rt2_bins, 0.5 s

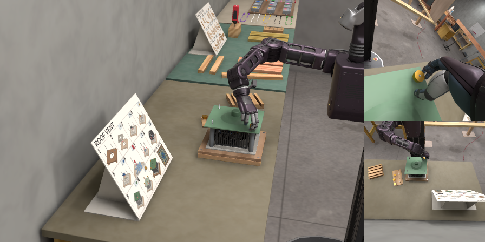R 413 142 152, 0 0 -100, -61 79 0, 35, tips 13 17 105, 21 65 105, 5 63 105, -8 34 55, -17 33 50. Base. Camera 264 1825 951, 22 -88 -43, -97 -25 2

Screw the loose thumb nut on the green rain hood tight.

0 100 124 128 128 128 128 153 128 128 128 128 128 128 128 129 128 128 128 128 128 128 128 128 128 128
